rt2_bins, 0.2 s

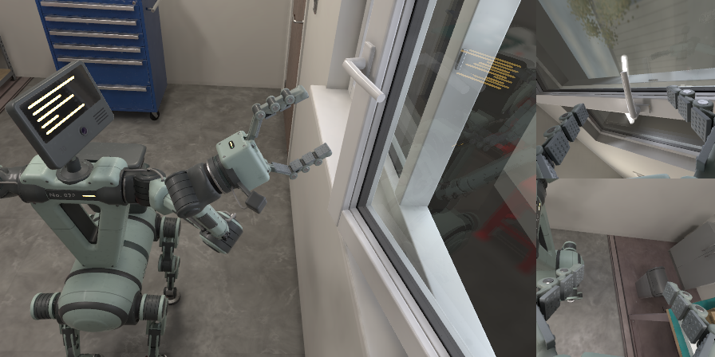R 305 -301 1198, 39 66 -64, 92 -33 22, 116. L 443 613 1474, -24 86 45, -12 44 -89, 116. Camera 977 502 1811, -76 5 -65, 2 100 6

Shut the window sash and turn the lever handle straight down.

0 128 128 128 128 128 128 0 121 149 139 128 128 126 88
